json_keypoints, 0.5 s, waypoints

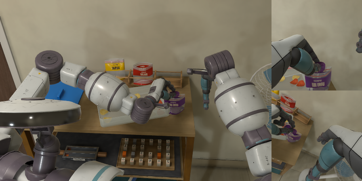R 741 -373 227, 0 0 -100, 98 20 0, 119, tips 21 -14 152, 30 130 154, 6 130 155. L 799 -210 168, 70 -40 -59, -71 -38 -59, 0, tips 22 -48 153, 25 -70 154, 9 -55 82. Camera -256 -485 947, 75 33 -58, 38 -93 -4
{"right": {"points": [740.6, -372.3, 347.4, 672.6, -386.8, 227.4, 808.8, -358.8, 227.5], "thumb": [21.4, -13.6, 151.9], "index": [29.9, 129.6, 153.6], "middle": [5.8, 130.3, 154.5]}, "left": {"points": [715.2, -162.1, 238.7, 792.2, -213.8, 161.8, 806.4, -206.1, 173.6], "thumb": [21.9, -47.8, 153.0], "index": [24.6, -69.8, 153.7], "middle": [8.9, -55.5, 81.8]}}

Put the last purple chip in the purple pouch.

{"right": {"points": [740.6, -372.3, 347.4, 672.7, -386.7, 227.4, 808.9, -358.7, 227.4], "thumb": [21.2, -13.5, 151.9], "index": [30.0, 129.5, 153.6], "middle": [5.7, 130.2, 154.5]}, "left": {"points": [715.1, -162.3, 238.6, 787.8, -216.2, 158.3, 810.7, -203.9, 177.1], "thumb": [21.8, -36.0, 153.0], "index": [23.4, -81.0, 155.0], "middle": [8.9, -54.4, 90.4]}}
